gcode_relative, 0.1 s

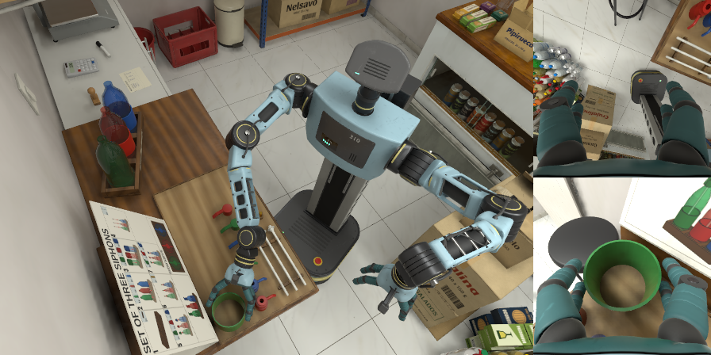R 708 48 73, 76 30 -58, 37 -93 0, 106, tips 19 -61 131, 19 61 131, -19 61 131, -19 -61 131. L 465 348 289, 0 0 -100, 0 -100 0, 112, tips 19 66 131, 19 -66 131, -19 -66 131, -19 66 131. Base. Camera 867 230 1165, -45 -31 -84, -64 76 7

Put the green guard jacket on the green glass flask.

T1 G91 G1 X0.8 Y0.0 Z-0.9 A0.0 B0.0 C0.0 S95.7
T1 M100 (thumb) 0.0 1.6 0.1
T1 M100 (index) 0.0 -1.1 0.1
T1 M100 (ring) 0.0 1.3 0.1
